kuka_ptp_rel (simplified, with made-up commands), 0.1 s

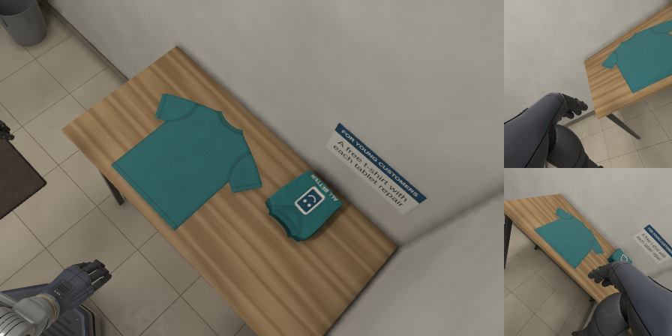R joints 94 20 -73 141 29 -106 3, 332 -265 1111, 0 0 -100, 100 0 0, 96, tips 15 -12 123, 21 106 124, 4 106 125, -13 107 122, -28 104 102. L joints -55 32 49 117 -26 -98 -10, 457 125 1108, 0 0 -100, -100 0 0, 96, tips 15 12 123, 21 -106 124, 4 -106 125, -13 -107 122, -28 -104 102. Torso joints 732. Base. Camera 376 -577 2163, 37 14 -92, 55 -83 10

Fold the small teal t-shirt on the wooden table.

R: PTP_REL {A1 0.12, A2 -0.10, A3 -0.10, A4 0.20, A5 -0.07, A6 -0.11, A7 -0.02}
L: PTP_REL {A1 -0.03, A2 -0.08, A3 0.05, A4 0.20, A5 0.07, A6 -0.09, A7 -0.04}
SET_base({forward 14.9, left -2.6, turn_left -0.43})
